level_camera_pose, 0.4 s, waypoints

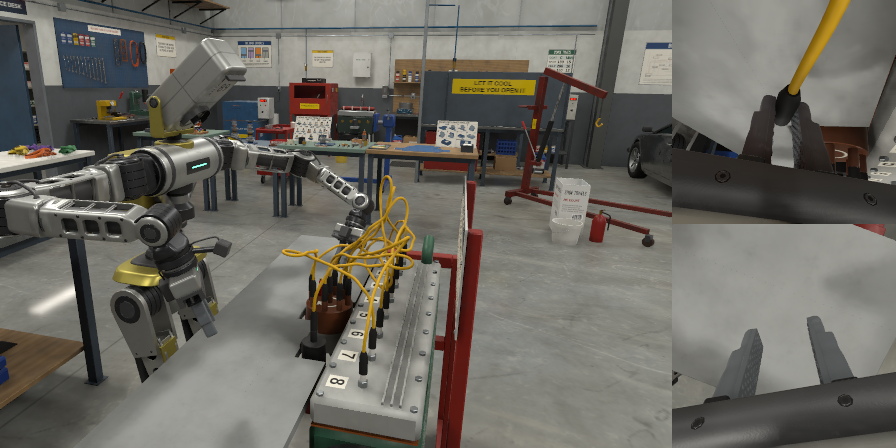R -229 434 800, 32 94 11, 32 0 -95, 40. L 20 554 1428, -36 83 -42, 76 0 -65, 16. Base. Camera 610, 0 28 96, 100 -2 0
R443608450532594511532500405040 L505639607464583458576500435016 B500500500

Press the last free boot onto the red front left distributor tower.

L501620601472595483551500414000
